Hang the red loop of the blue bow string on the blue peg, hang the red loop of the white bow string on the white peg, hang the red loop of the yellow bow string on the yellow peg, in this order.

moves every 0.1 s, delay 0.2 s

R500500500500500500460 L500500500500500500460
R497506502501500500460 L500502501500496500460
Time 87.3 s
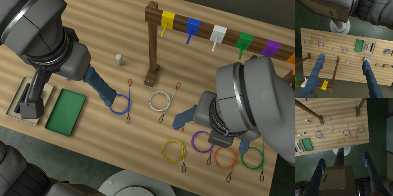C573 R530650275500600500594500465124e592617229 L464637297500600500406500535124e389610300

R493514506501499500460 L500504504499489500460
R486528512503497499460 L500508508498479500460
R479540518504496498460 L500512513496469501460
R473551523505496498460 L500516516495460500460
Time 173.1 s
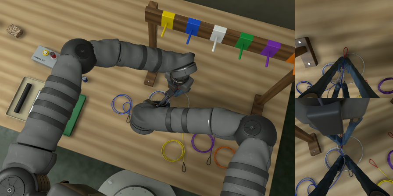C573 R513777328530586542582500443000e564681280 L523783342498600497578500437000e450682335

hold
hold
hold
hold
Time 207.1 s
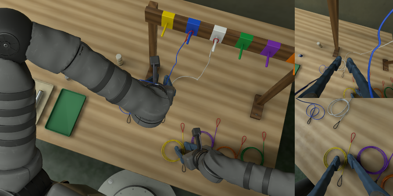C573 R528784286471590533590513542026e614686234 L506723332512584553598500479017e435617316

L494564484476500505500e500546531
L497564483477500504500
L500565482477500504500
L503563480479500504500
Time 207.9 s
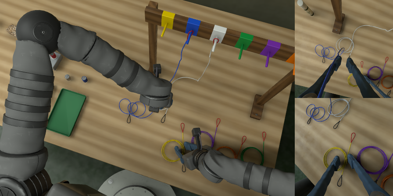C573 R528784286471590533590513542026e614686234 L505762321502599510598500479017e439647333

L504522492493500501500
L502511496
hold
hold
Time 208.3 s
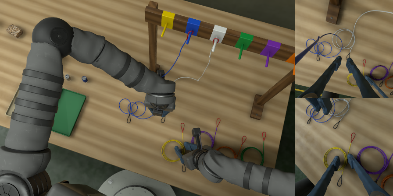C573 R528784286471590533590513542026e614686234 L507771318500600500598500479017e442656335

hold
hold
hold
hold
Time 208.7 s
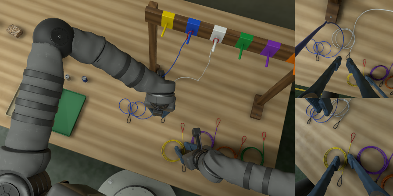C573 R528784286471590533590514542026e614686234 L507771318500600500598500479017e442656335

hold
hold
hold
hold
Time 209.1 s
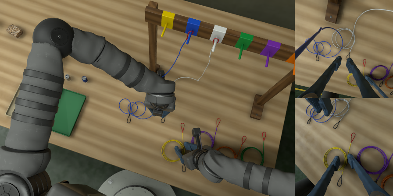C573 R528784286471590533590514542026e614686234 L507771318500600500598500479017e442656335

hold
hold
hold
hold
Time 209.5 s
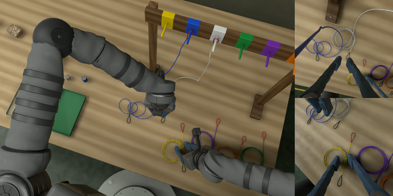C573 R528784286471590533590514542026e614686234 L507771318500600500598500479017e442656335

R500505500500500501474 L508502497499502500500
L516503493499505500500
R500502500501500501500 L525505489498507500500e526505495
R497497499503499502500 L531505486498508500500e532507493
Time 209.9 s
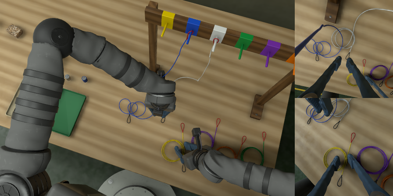C573 R529784286471590534590513542019e614686233 L508771317500600499598500478017e443657335

R499490500505499503500 L534506482498505500500
R500487500506500503500e509507479 L535506478498502500500
R500486500506500503500e509509476 L532507475499496500500
R500488500506500503500e508511477 L529506472499491500500
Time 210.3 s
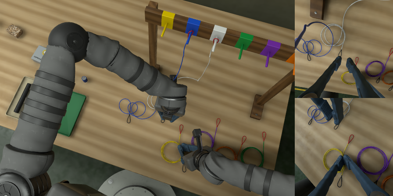C573 R528782286469588536589514543000e615687230 L518773312499600497596500472017e453659332

R500492500e505508483 L525505472500487500500
R500495500503500501500 L521505473500485500500
L517504477500486500500
L514503481500488500500
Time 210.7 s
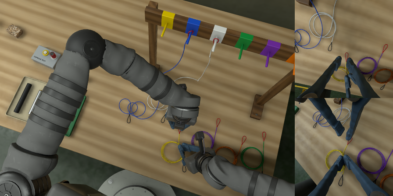C573 R528779286467585541589514544000e617690225 L526775304499600497598500482017e462662329

L510502487
hold
hold
hold
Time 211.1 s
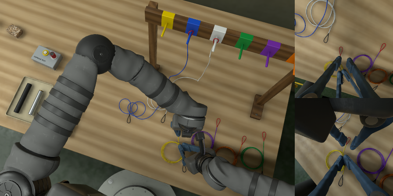C573 R528779286467585542589513544000e617690224 L529776299499600497600500493017e466664328

hold
hold
hold
hold
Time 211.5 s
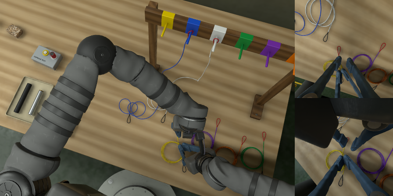C573 R528779286467585542589513544000e617690224 L530776298500600497600500493017e466664327

hold
hold
hold
hold
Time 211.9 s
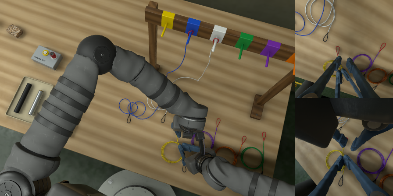C573 R528779286467585542589513544000e617690224 L530776298500600497600500493017e466664327

hold
hold
hold
hold
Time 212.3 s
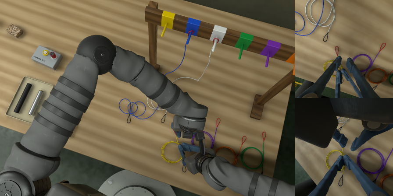C573 R528779286467585542589513544000e617690224 L530776298500600497600500493017e466664327

hold
hold
hold
hold
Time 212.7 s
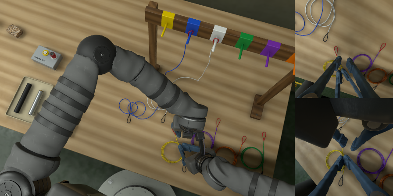C573 R528779286467585542589513544000e617690224 L530776298500600497600500493017e466664327

hold
hold
hold
hold
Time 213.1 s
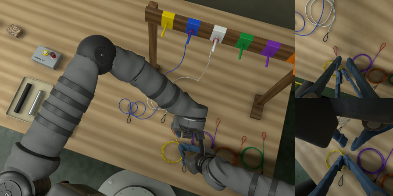C573 R528779286467585542589513544000e617690224 L530776298500600497600500493017e466664327

hold
hold
hold
hold
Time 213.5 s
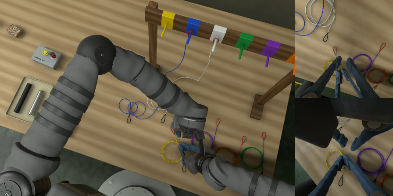C573 R528779286467585542589513544000e617690224 L530776298500600497600500493017e466664327

hold
hold
hold
hold
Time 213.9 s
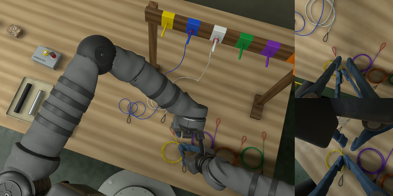C573 R528779286467585542589513544000e617690224 L530776298500600497600500493017e466664327

hold
hold
L496502499500497500500
L493504497500493500500
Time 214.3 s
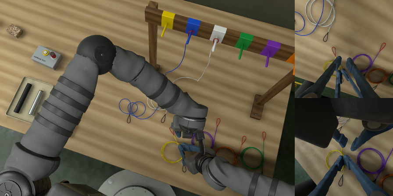C573 R528779286467585542589513544000e617690224 L530776298500600497600500493017e466664327

L489506495500490500500
L487508493500488500500
L485509493500488500500
L485510493500488500500
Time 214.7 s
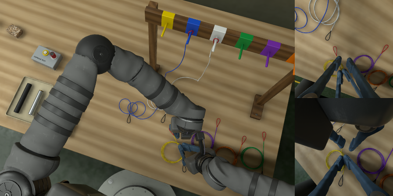C573 R528779286467585542589513544000e617690224 L527777297500600497600500501017e465664328

L486513494500489500500
L489517494500490500500
L492519496500493500500
L496520498
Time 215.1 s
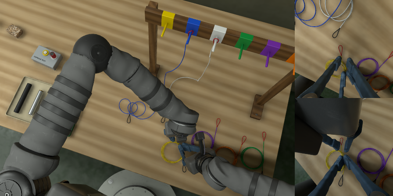C573 R528779286467585542589513544000e617690224 L523781295500600497599500513017e463666330

L498515499
hold
hold
hold
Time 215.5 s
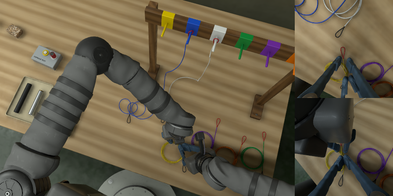C573 R528779286467585542589513544000e617690224 L522785295500600497599500517017e463670330

hold
L500504500500500499483
hold
hold
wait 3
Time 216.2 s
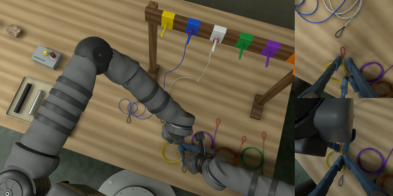C573 R528779286467585542589513544000e617690224 L521785295501600496599500517015e463670330

hold
hold
hold
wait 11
L501502500500500500511
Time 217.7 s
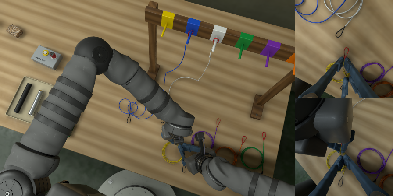C573 R528779286467585542589513544000e617690224 L521786295501600496599500517000e463670330

hold
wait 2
L499503500
L498504500
L498502500
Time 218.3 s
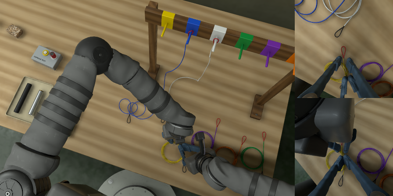C573 R528779286467585542589513544000e617690224 L522785295501600496599500517016e463670330

L498499500
L498497500
L499497500
hold
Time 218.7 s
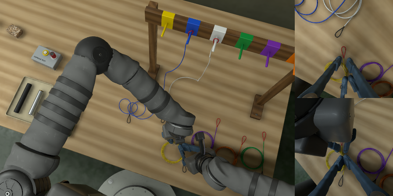C573 R528779286467585542589513544000e617690224 L522785295501600496599500517017e463670330

hold
L500499500
hold
hold
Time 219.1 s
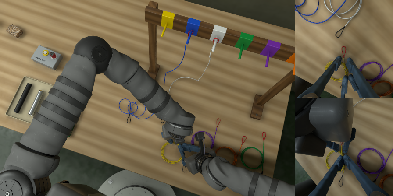C573 R528779286467585542589513544000e617690224 L522784295501600496599500517017e463669330

hold
L500500500500500500483
hold
hold
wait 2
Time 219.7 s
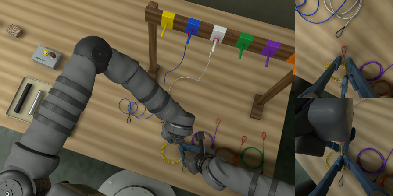C573 R528779286467585542589513544000e617690224 L522784295501600496599500517008e463669330

hold
hold
hold
R500500500500500500526
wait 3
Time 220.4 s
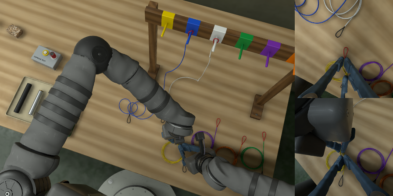C573 R528779286467585542589513544000e617690224 L522784295501600496599500517001e463669330

hold
hold
R501493498
R505478494 L500499500
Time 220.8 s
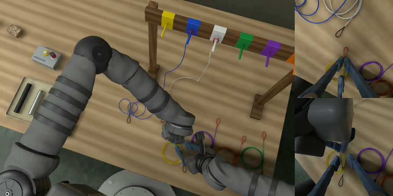C573 R528779286467585542589513544026e617690224 L522784295501600496599500517001e463669330

R516466492499501500500 L500497500
R535465494497502499500 L500495500
R550471496494505497500 L500493500
R555479498491510494500 L500490500
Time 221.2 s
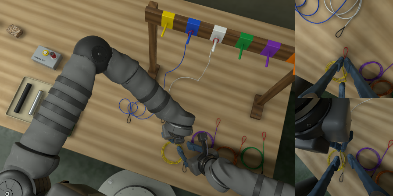C573 R532771284468585541589513543026e620684219 L522784295501600496599500517001e462669330

R552484498489515492500 L500484501501501500500
R545487498487518491500 L500475504502502500500
R540489497486520490500 L500466506502503501500
R536489496485520490500 L500458508503504501500e494464496
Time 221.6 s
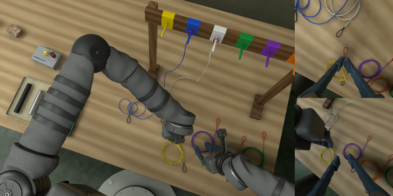C573 R548766283478591536595511531026e622674211 L521779295501600497599500516001e462666330

R533489495485520491500 L499456508503505501500
R531489495485519492500 L499459507503505501500
R528489495486518493500e494478515 L500468506
R523491496488515494500 L500480504
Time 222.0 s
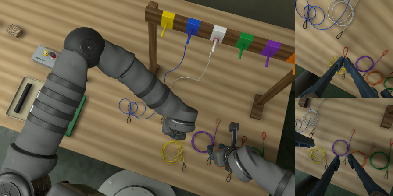C573 R558762282493597525599505509026e621668214 L521767298500600500599499512001e459655329

R516493497491511495500
R509496498
L500499500501500500500
R502500500 L500500500
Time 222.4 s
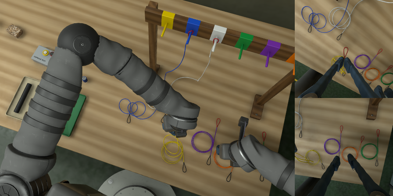C573 R564760281500599515600500495026e619663217 L521762298500600501599500510001e458651328

hold
hold
R500500500
hold
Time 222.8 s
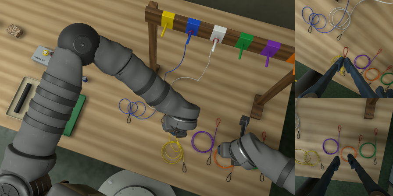C573 R565760281501599514600500494026e619662218 L521762298500600502599500510001e458651328

hold
hold
hold
hold
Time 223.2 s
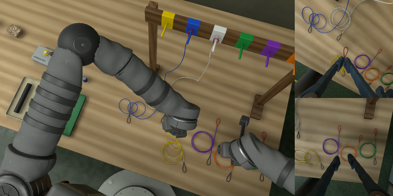C573 R565760281501599514600500494026e619662218 L521762298500600502599500510001e458651328

hold
hold
hold
hold
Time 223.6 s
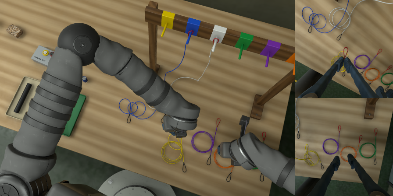C573 R565760281501599514600500494026e619662218 L521762298500600502599500510001e458651328

hold
hold
hold
hold
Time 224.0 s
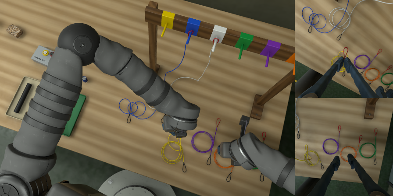C573 R565760281501599514600500494026e619662218 L521762298500600502599500510001e458651328

hold
hold
hold
hold
hold
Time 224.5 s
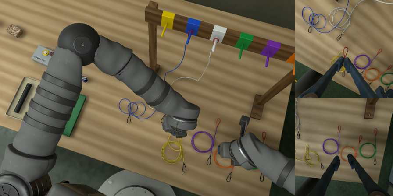C573 R565760281501599514600500494026e619662218 L521762298500600502599500510001e458651328

hold
hold
hold
hold
